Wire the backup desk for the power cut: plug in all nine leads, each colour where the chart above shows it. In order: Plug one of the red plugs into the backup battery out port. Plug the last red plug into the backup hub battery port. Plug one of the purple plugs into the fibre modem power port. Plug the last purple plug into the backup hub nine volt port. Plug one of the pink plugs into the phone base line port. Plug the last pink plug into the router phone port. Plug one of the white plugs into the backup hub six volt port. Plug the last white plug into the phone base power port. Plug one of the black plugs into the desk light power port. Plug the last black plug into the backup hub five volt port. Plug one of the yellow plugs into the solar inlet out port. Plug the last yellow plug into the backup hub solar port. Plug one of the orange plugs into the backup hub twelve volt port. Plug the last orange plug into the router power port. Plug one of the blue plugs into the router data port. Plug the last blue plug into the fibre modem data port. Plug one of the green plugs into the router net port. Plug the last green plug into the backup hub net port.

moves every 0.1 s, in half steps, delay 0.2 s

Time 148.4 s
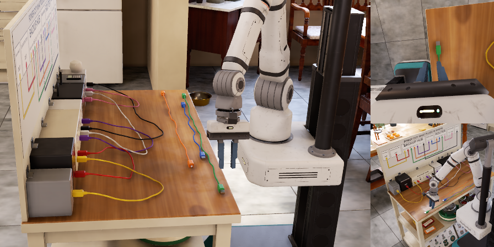C522 R535667581503598480401500487022e565545650

R498520504493500498500
R498514504494500500500
R499506501496500501500
hold
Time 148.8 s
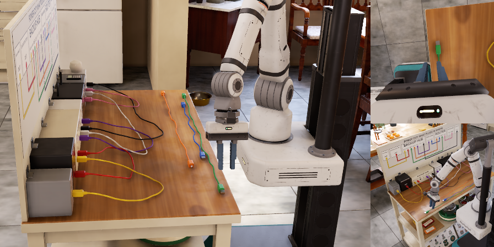C522 R534669582504597475401500487022e565545651

hold
hold
R500490506492500500500
R498484510483500496500
R497492508485500498500
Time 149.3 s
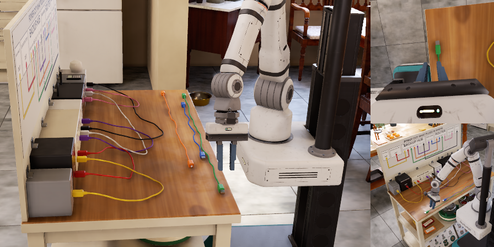C522 R534670582503597474401500487022e565545651

R500510500490500498500
R502514490
R502508487
R502502490
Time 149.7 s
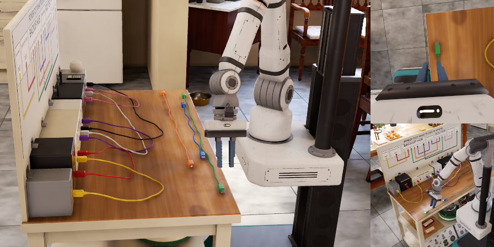C522 R534669583505593465401500487022e565544654

hold
R500500500
R500500500500500500478
hold
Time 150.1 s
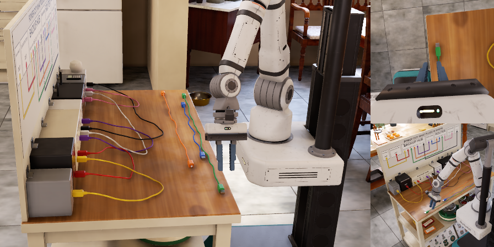C522 R534670581505593464401500487022e565544653

hold
hold
hold
hold
hold
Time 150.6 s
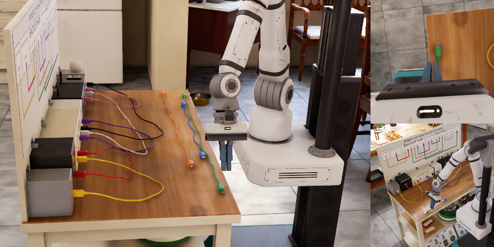C522 R534670581505593464401500487000e565544653

hold
R500500500500500500522
hold
hold
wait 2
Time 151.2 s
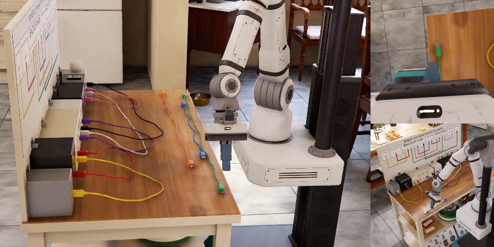C522 R534670581505593464401500487002e564544653

hold
R501490501
R501476504
R503478506503500500500
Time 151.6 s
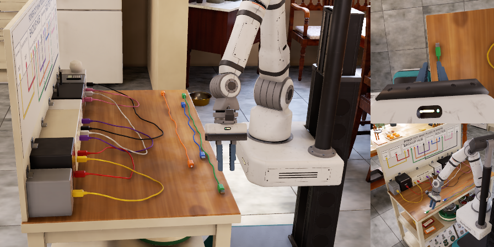C522 R534670581505593464401500487022e564544653

R500496506508500500500
R497512503513500502500
R497518503515500502500
R499514501513500502500
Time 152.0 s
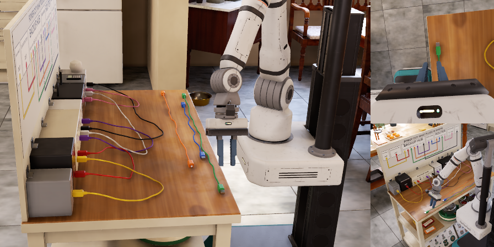C522 R535667582505594467401500487022e566544655

R500508500
hold
hold
hold
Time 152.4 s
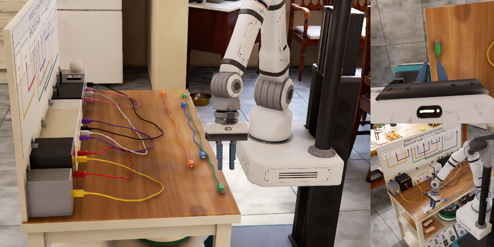C522 R534670582503597475401500487022e565545651

R500498500500506500500
R500498500500512500500
R500496500500522500500
R499496499499532499500
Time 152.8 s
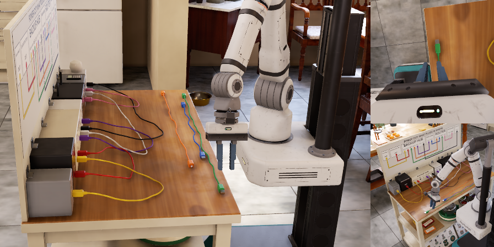C522 R534670582503597475401500490022e565545651

R500494500500536500500
R500494500500538500500
R500494500500540500500
R499494501500540500500
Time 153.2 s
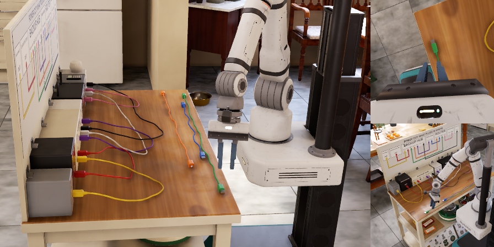C522 R534669582497597475401500513022e566544653

R500494500500540500500
R500494500500540500500
R500496500500540500500
R500496500499540499500
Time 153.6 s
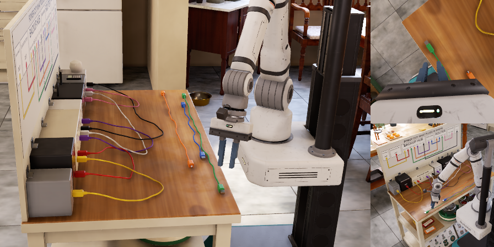C522 R534668582489597477409500541022e568544654

R500496500499540499500
R500496500500540500500
R500496500500540500500
R500496500500540500500
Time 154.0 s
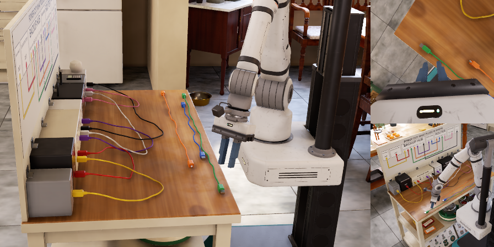C522 R534667582483597480424500566022e570544654

R499496501500540500500
R499496501500540500500
R500496500500540500500
R501496501500540500500
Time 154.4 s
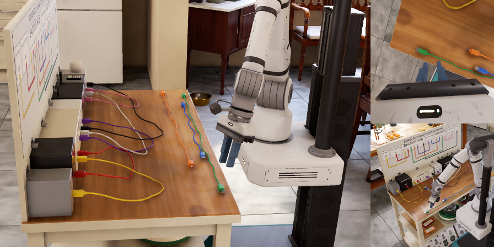C522 R533666583478597486447500585022e570544653

R500496500500538500500
R500494500500538500500
R500496500500540500500
R501496501499540499500
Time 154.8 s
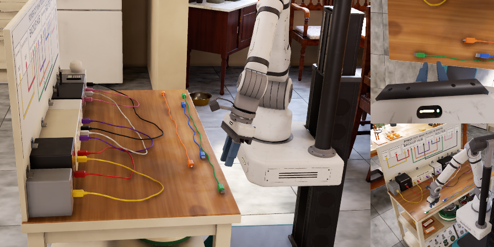C522 R533665583475597493473500596022e571544651

R500496503499540499500
R499496501500540500500
R500496500500540500500
R500496500500538500500
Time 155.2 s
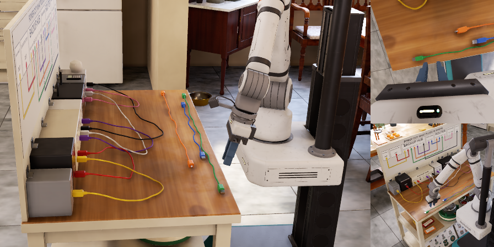C522 R534664583474597500502500600022e570545649

R500496500500538500500
R500496500501540499500
R501496501501540499500
R500496500500538500500
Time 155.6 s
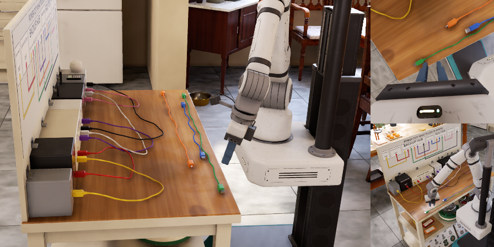C522 R534663583475597508531500595022e570546646

R500496500500538500500
R500496500500540500500
R499496501500540500500
R500496500500540500500
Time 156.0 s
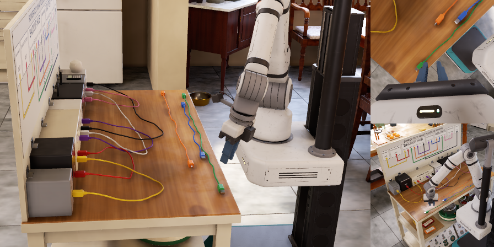C522 R534662583479597515557500582022e569547643

R501496501500540500500
R501496501500540500500
R500496500500538500500
R500496500500538500500
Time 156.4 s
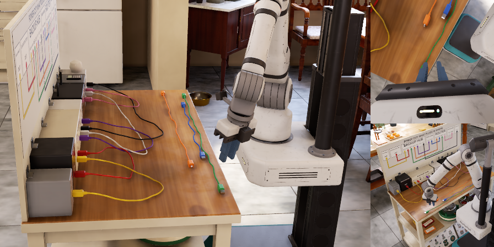C522 R534662583484597520579500562022e567548641

R500496500500540500500
R500496503500540500500
R500498503500538500500
R500496503500534500500
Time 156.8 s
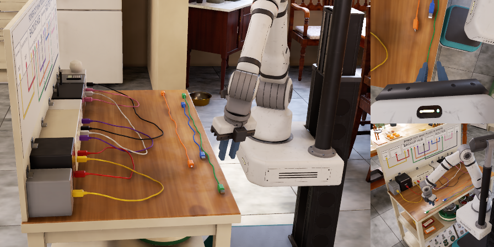C522 R534661583490597524593500537022e566548639

R500496500500526500500
R500498500500518500500
hold
hold
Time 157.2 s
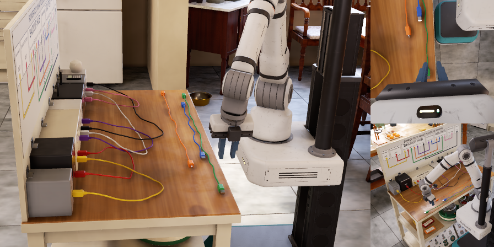C522 R534660584496597526599500515022e565549638

R497498503500494500500
R496498504500486500500
R494500508500476500500
R492502510500468500500
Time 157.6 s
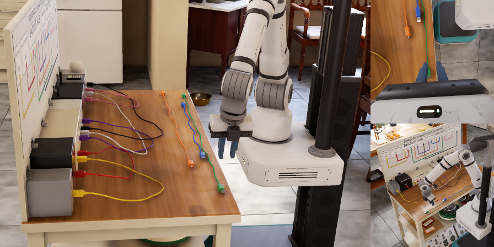C522 R533660584496597526599500516022e564549638

R488500511500462500500
R488500511500460500500
R489500512500460500500
R491500511500460500500
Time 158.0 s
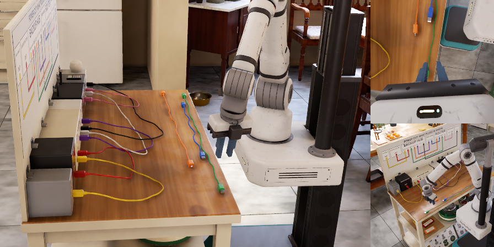C522 R531660586490597524592500539022e565548640

R489500512500460500500
R488500511500460500500
R489500512500460500500
R491500511500460500500
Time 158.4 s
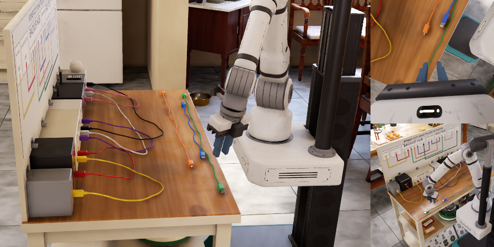C522 R529660588484597520577500564022e567547644

R489502512500460500500
R488500511499462501500
R489500512501462501500
R491498511501460501500
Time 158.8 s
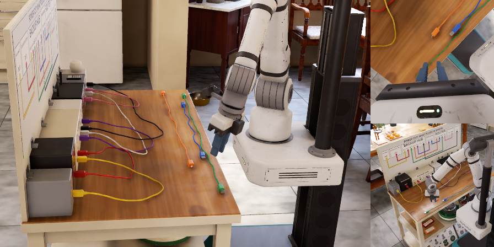C522 R527661591479597514555500584022e568545648

R490500509500460500500
R488500511500460500500
R489500512500460500500
R489498512500460500500
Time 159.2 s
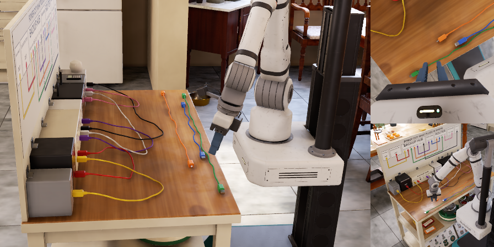C522 R525661593475597508528500596022e569544652

R489498512500462500500
R490500509500462500500
R491500511500460500500
R489500512500460500500
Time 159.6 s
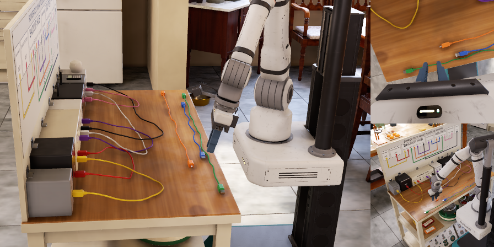C522 R523661595474597500500500600022e570543657

R489498512499460501500
R488500511499460501500
R489500512501460501500
R489500512501462501500
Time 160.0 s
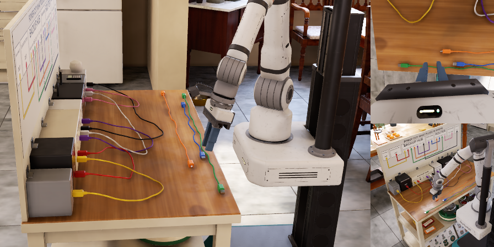C522 R520661598475597492470501595022e571542661

R491498511500462500500
R491500511500460500500
R489500512500460500500
R488500511501460501500
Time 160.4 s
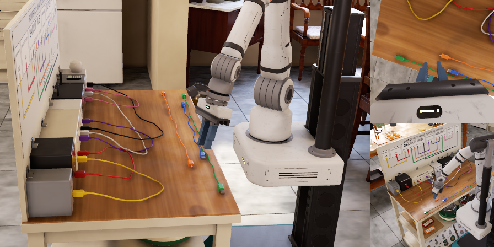C522 R518661600479597485445500583022e571542664

R488502511501460501500
R489506512500460500500
R489510512500460500500
R489512512501460501500
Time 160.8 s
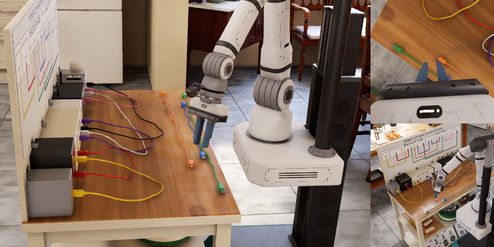C522 R516661602483597480423500564022e571542666

R489514512501460501500
R489514512500460500500
R489516512500460500500
R489514512500460500500
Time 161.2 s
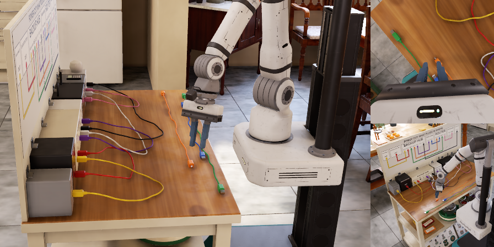C522 R514664605490597476408500539022e569542665

R491514514501458501500
R489514512501460501500
R489514512500462500500
R491514511500464500500
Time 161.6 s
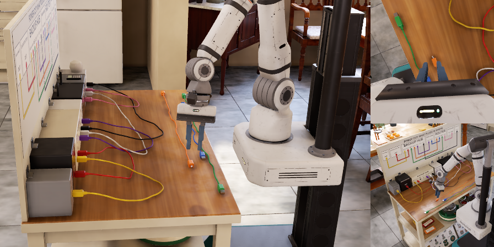C522 R512667608497597474400500510022e564543663

R492510510500470500500
R497506505500480500500
R497502503
R499500501501498501500
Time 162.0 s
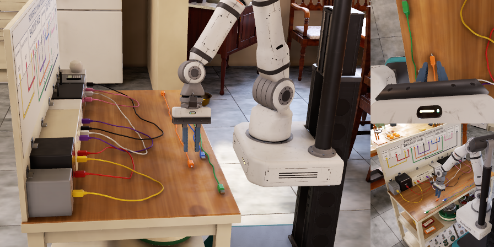C522 R510669610504596474401500486022e559544661

hold
hold
R500514497
R500530494
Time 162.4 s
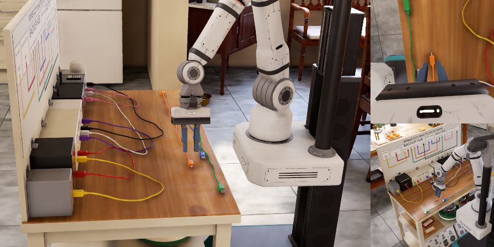C522 R510670610504597475401500484022e559544661

R502542493
R502542493
R502532496
R500520497
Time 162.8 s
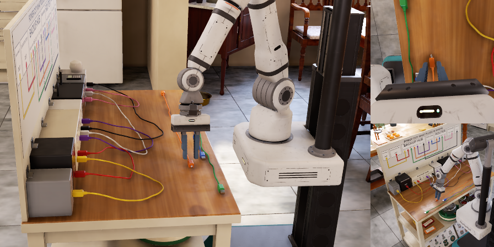C522 R510676609504597475401500484022e555545658

R501508499
hold
R500500500
R500500500500498500478
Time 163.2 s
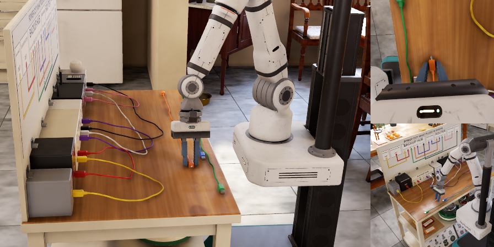C522 R510680608504597475401500484022e551547655

hold
hold
hold
hold
hold
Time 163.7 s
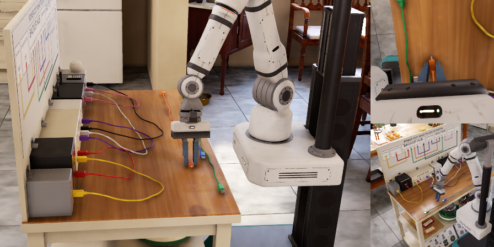C522 R510680608504597475401500483015e551547655

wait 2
R499492501500502500500
R496484501500504500500
R484472503500512500500
R471464504499520499500
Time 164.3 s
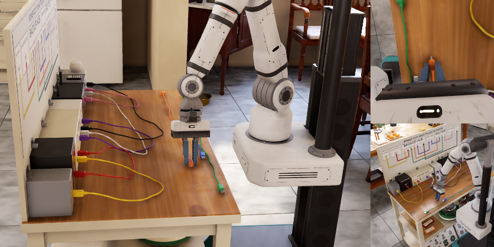C522 R510679608504597475401500484014e551547655

R459460508499528499500
R449462509500536500500
R443464508500538500500
R441466510500538500500
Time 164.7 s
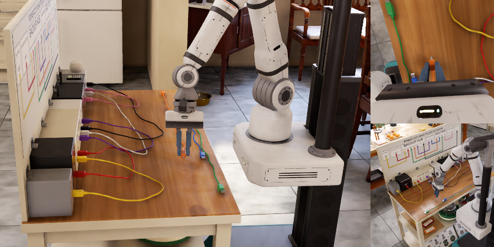C522 R503672609500596474400500500014e554545658

R439474509500540500500
R437482508501540501500
R434492508501538501500
R433496509500538500500
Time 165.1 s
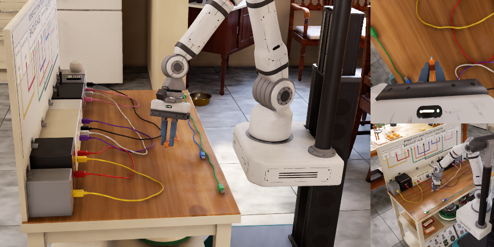C522 R491665611493597475404501529014e554545660

R433498509499540501500
R433498509499540501500
R433498509500540500500
R433500509500538500500
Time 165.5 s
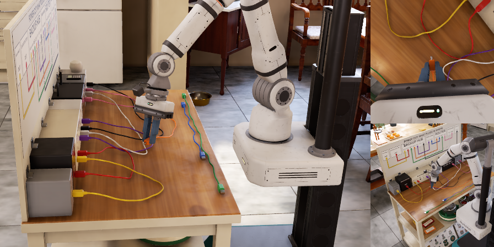C522 R476665613486596478417500555014e548547659

R433500509501538501500
R433498509500540503500
R433498509499540501500
R431498511500538500500
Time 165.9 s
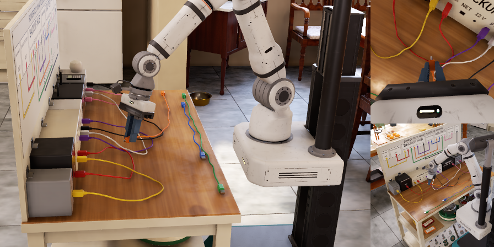C522 R462664615480597483435500576014e541550657

R431498511500538500500
R433498509500538500500
R439502509500538500500
R441508510499534501500
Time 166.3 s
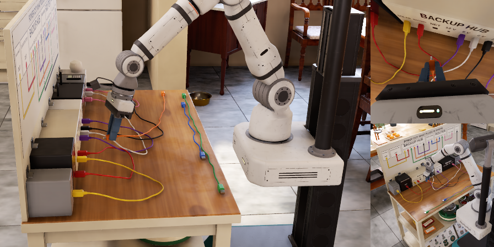C522 R448664618476597489460500592014e533554655

R453520510500528503500
R465530512501520501500
R481528509500512500500
R490520507500506500500
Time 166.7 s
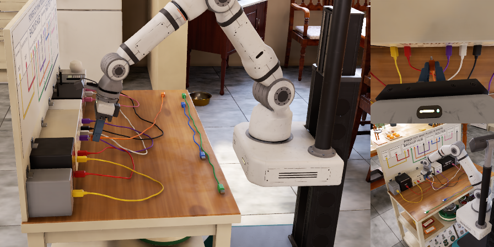C522 R436667620474596495482500598014e525560653

R497510503
hold
R500500500
hold
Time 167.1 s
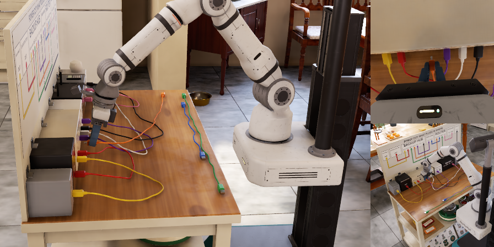C522 R434671621474596496486500599014e521562652

hold
R493498498500502500500
R485498498
R482498498
R480498499
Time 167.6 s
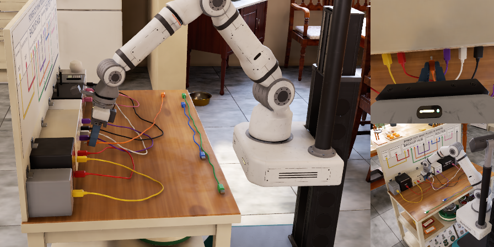C522 R434671621474596496486500599014e521563652

R479498497500502500500
R478500496
R476498497
R475500496
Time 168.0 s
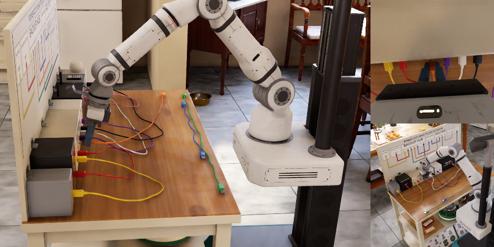C522 R430671620474597497487500599014e518565651

R479500497
hold
R490498498
R496500498
